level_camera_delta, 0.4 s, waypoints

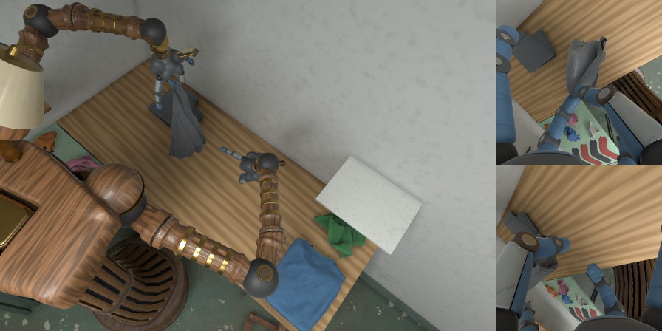R 73 1307 719, -21 89 40, -56 23 -80, 44, tips 0 -32 179, 146 0 157, -1 32 179, -143 0 160. L -230 1031 947, 11 99 13, 86 -3 -50, 0, tips 0 3 178, 116 0 177, -3 -15 176, -116 0 177. Base. Camera 2520, 5 87 49, 100 -6 0

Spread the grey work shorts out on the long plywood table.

R500499500500500500499t500500500m500500500r496500497 L500499500500500500500t500471477i500500500m503538471r500500500 B500500500
